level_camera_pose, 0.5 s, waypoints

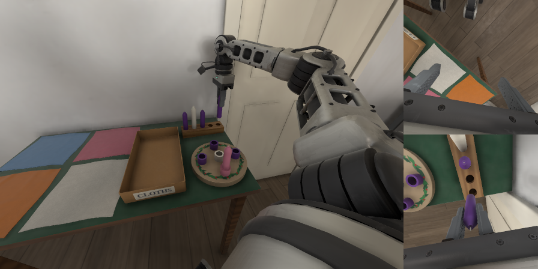R 82 229 561, 0 100 0, -25 0 97, 21. L -346 112 35, 0 100 0, -73 0 -68, 110. Base. Head -43 36. Camera 1117, 0 58 81, 100 0 0
R521557390500600500475500597021 L413528259500600500427500432110 B500500500 E500500

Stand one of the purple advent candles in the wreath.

R530553345499600500475500597015 E501500
